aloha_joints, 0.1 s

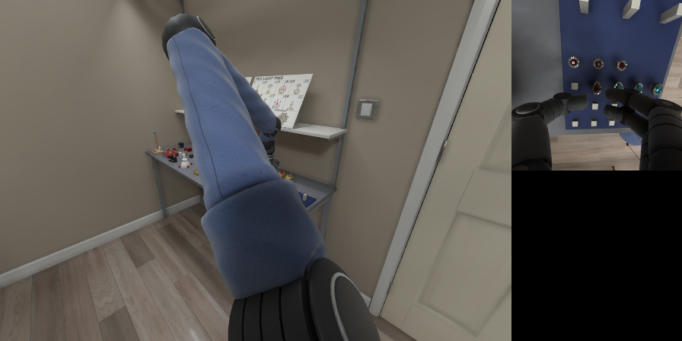R joints 138 30 99 101 42 37 -27, 276 -924 801, -9 4 -99, -89 44 10, 25, tips 0 -25 158, 15 22 160, -15 22 160. Torso joints 432. Base. Head -72 22. Camera 82 -95 1284, 28 -88 -39, -95 -31 0
[2.410, 0.526, 1.733, 1.765, 0.731, 0.654, -0.472, 0.16, 0.000, -0.025, 0.158, 0.015, 0.022, 0.160, -0.015, 0.022, 0.160, 0.432, 0.000, 0.000, 0.000, -1.259, 0.390]

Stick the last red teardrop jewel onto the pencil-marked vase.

[2.389, 0.551, 1.743, 1.762, 0.725, 0.621, -0.482, 0.17, 0.000, -0.025, 0.158, 0.015, 0.024, 0.160, -0.015, 0.024, 0.160, 0.432, 0.000, 0.000, 0.000, -1.258, 0.390]
